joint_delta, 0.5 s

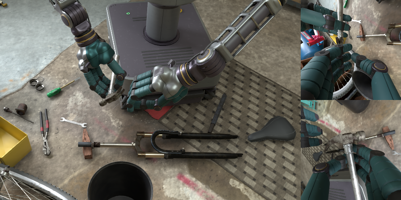R joints 93 92 39 106 52 -21 -32, 444 -315 357, 38 37 -85, -31 -81 -49, 0, tips 0 -14 230, 37 1 233, 0 9 234, -37 -1 232. L joints 29 112 47 69 119 -39 98, 569 -246 416, -21 -67 -71, 21 68 -70, 0, tips 0 15 232, 37 -7 234, 0 -10 235, -37 -8 234. Torso joints 14. Camera 1372 -420 1402, -62 18 -76, 20 98 7

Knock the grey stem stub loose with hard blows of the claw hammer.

R503500502503496497501501t500513494i500493496m500489496r500498498 L497496486524491522523500t500498499i500500500m500503499r500500500
